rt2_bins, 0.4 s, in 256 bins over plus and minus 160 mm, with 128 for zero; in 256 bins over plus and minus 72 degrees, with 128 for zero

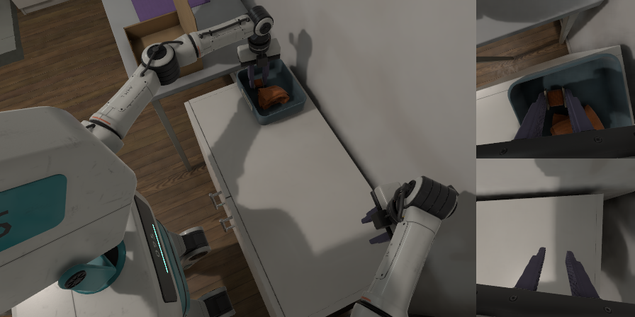R 611 -135 117, 0 0 -100, -20 -98 0, 40. L 589 473 28, 0 0 -100, 99 -16 0, 36. Base. Camera 280 -148 855, 13 41 -90, 91 -40 -5

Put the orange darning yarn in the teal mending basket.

0 128 128 128 128 128 128 175 128 128 124 128 128 128 140 128 128 128
